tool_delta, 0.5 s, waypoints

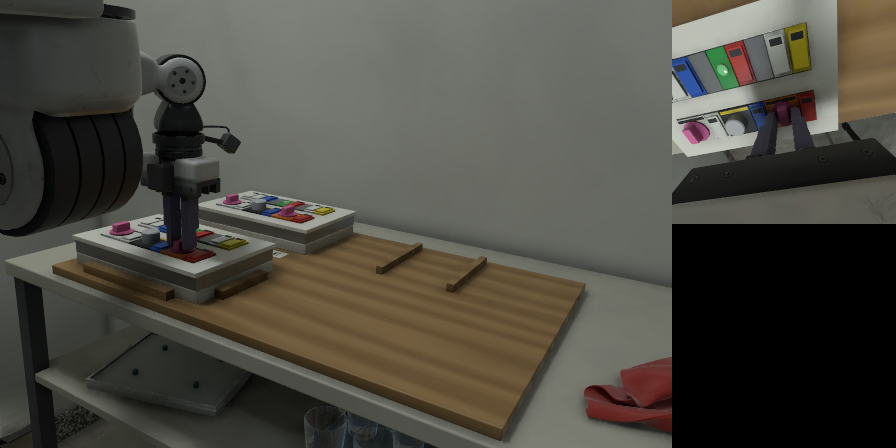R -212 255 789, 0 100 0, 85 0 -53, 21. Base. Camera 339, 1 27 96, 100 -5 0

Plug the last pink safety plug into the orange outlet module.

R500500468500500500540
